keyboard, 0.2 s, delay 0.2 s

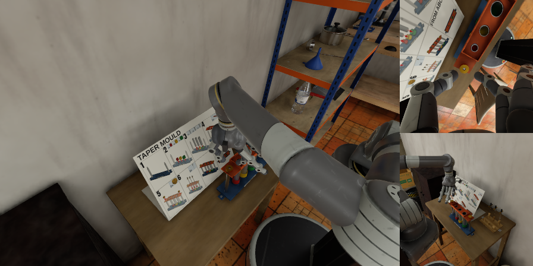R 104 592 477, 13 99 3, 94 -11 -32, 36, tips 0 -31 176, 30 119 162, 0 28 178, -30 119 162. Base. Camera 822, -1 69 72, 100 1 0

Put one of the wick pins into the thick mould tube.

> index 0 -1 0 ring 0 3 -1
